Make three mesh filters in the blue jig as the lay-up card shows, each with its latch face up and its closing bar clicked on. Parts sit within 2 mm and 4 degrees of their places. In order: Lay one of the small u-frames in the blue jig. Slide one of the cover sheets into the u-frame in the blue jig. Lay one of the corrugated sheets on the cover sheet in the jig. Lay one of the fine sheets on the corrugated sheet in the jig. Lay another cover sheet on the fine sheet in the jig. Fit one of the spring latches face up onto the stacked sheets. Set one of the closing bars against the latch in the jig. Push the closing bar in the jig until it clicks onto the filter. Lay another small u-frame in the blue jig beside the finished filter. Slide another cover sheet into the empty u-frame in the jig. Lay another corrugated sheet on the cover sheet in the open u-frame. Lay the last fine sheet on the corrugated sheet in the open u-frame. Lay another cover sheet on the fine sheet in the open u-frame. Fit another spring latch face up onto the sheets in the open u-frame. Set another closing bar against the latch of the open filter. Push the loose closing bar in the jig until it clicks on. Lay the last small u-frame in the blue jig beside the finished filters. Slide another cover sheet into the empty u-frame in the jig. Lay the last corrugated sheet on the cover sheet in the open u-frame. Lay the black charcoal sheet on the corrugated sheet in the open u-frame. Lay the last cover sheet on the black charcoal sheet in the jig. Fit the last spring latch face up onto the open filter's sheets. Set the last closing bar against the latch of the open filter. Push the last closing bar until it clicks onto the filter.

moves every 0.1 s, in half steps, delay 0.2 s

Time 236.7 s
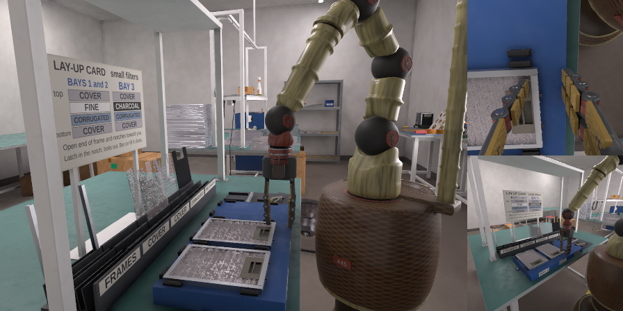C510 R532585458500600500598500478048e591433483

hold
hold
R502496502500500500491
hold
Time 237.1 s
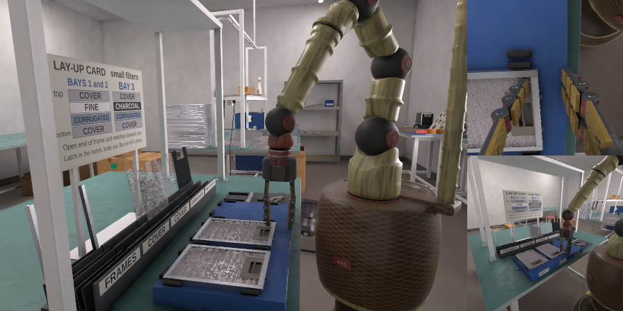C510 R532586457500600500598500479048e591433483

hold
hold
hold
hold
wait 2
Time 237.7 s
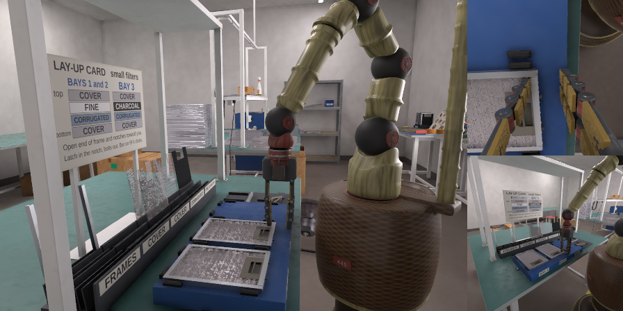C510 R532586457500600500598500479039e591433483

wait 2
R500486502
R498472502
R498454502
R494442497502500502500
R470436485503500510500
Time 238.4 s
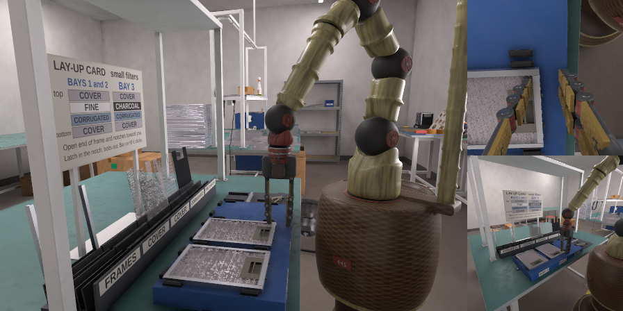C510 R532582457500600500598500479039e594431485

R440440469503500521497
R412452455506500529500
R395464446507500535495
R389472443508500540500
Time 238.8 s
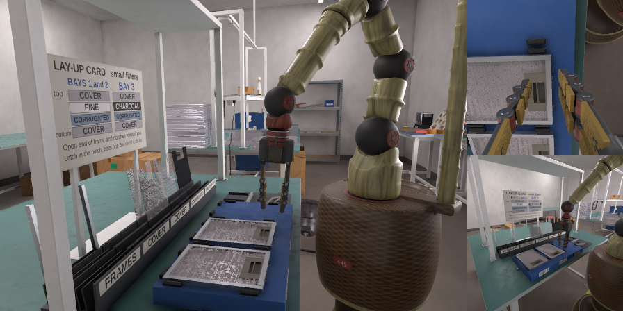C510 R523570453490599502597511479039e598429485

R387472443508498542500
R387470443510496542494
R387472445514494542497
R386476447520490541500
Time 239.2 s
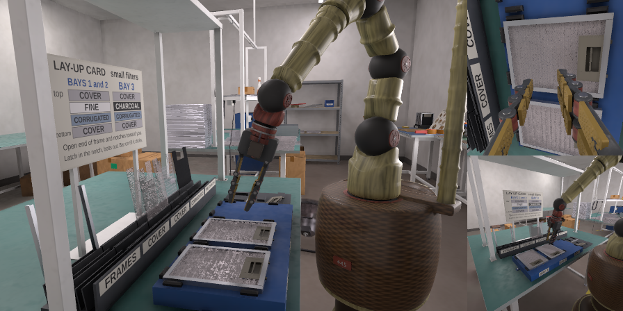C510 R499564441463593509591538481033e591433478

R388480449527484538500
R399486457536478534500
R414492465540476528500
R433498476543474523500
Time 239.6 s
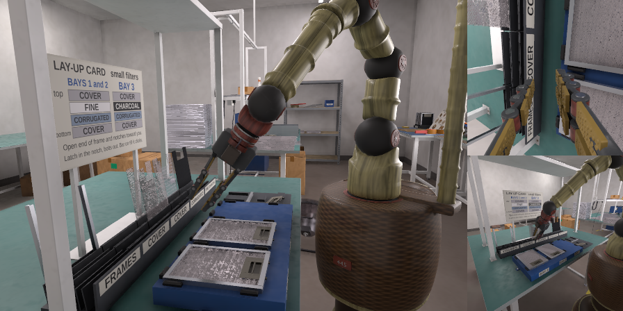C510 R475560430439577519578562498031e580442466

R447504486546472517500
R455506491549472513500
R456508494549474511500
R456510494549474509500
